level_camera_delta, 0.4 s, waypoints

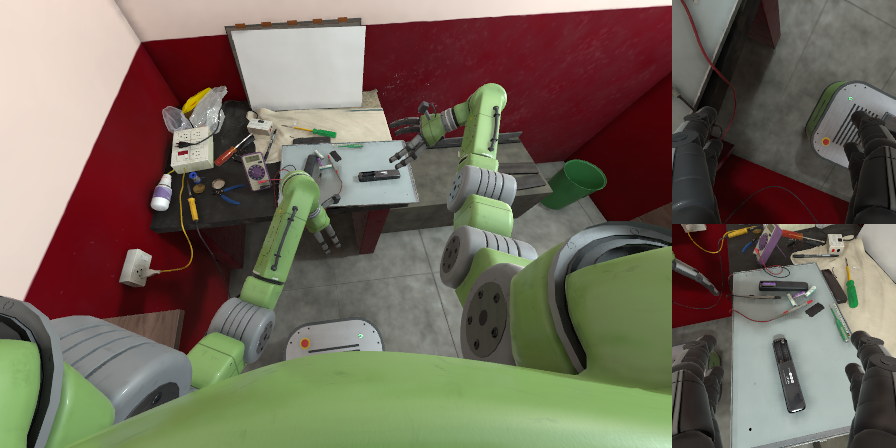R 192 579 587, -76 64 8, 11 0 99, 126, tips 18 -74 147, 18 74 147, -18 74 147, -18 -74 147. L -49 710 349, 14 99 9, 51 1 -86, 126, tips 18 74 147, 18 -74 147, -18 -74 147, -18 74 147. Camera 1481, 0 89 46, 100 0 0

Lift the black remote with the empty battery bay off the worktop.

R500582500t500500500i500500500m500500500r500500500 L500583500500500500500
